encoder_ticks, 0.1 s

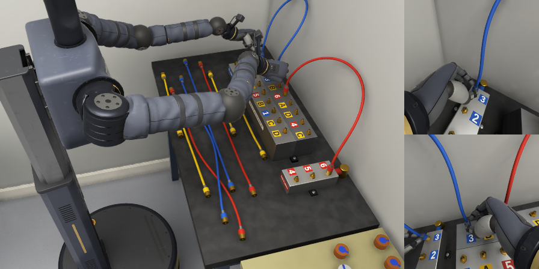R joints 77 3 -94 56 29 -47 133, 760 71 991, 40 59 -69, 81 -58 -2, 3, tips 15 33 124, 16 60 125, 6 43 70, -10 40 62, -22 40 56. L joints 51 26 -36 52 42 -35 60, 800 261 951, 42 -58 -70, -82 -57 -2, 4, tips 15 -34 124, 15 -62 125, 7 -44 69, -10 -41 62, -22 -40 55. Torso joints 759. Base. Camera 8 -914 1888, 28 63 -72, 91 -41 0
2926,2087,973,2682,2382,1516,3556,3,15,33,124,16,60,125,6,43,70,-10,40,62,-22,40,56,2633,2341,1633,2643,2522,1653,2733,4,15,-34,124,15,-62,125,7,-44,69,-10,-41,62,-22,-40,55,759,0,0,2048

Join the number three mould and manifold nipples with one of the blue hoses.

2948,2156,982,2795,2395,1466,3547,10,15,28,124,15,64,126,6,43,74,-10,41,65,-21,39,59,2620,2391,1642,2719,2538,1605,2732,10,15,-29,125,15,-64,125,6,-43,73,-10,-40,66,-21,-39,59,760,0,0,2048
